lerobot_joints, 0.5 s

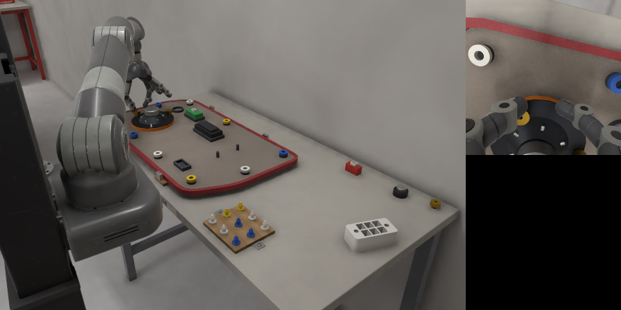R joints -66 68 2 34 -30 94 22, 364 701 938, -1 -1 -100, 96 28 -1, 34, tips 0 -32 177, 30 124 157, 0 25 178, -30 124 157. Torso joints 762. Base. Camera -55 -757 1516, 44 76 -48, 86 -51 -2
{"j1.pos": -65.8, "j2.pos": 67.9, "j3.pos": 2.0, "j4.pos": 33.9, "j5.pos": -29.7, "j6.pos": 94.1, "j7.pos": 22.2, "grip.pos": 22, "thumb_x.pos": 0.0, "thumb_y.pos": -31.9, "thumb_z.pos": 176.8, "index_x.pos": 30.3, "index_y.pos": 124.4, "index_z.pos": 157.3, "middle_x.pos": 0.0, "middle_y.pos": 25.3, "middle_z.pos": 178.0, "ring_x.pos": -30.3, "ring_y.pos": 124.5, "ring_z.pos": 156.9, "t1.pos": 762.2, "forward.pos": 0.0, "left.pos": 0.0, "turn_left.pos": 0.0}

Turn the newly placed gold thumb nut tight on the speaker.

{"j1.pos": -62.3, "j2.pos": 59.7, "j3.pos": 3.1, "j4.pos": 49.0, "j5.pos": -26.9, "j6.pos": 84.5, "j7.pos": 23.8, "grip.pos": 20, "thumb_x.pos": 0.0, "thumb_y.pos": -27.8, "thumb_z.pos": 175.5, "index_x.pos": 30.3, "index_y.pos": 124.5, "index_z.pos": 157.4, "middle_x.pos": 0.0, "middle_y.pos": 25.3, "middle_z.pos": 177.9, "ring_x.pos": -30.3, "ring_y.pos": 124.2, "ring_z.pos": 157.5, "t1.pos": 762.1, "forward.pos": -0.1, "left.pos": 0.0, "turn_left.pos": 0.1}
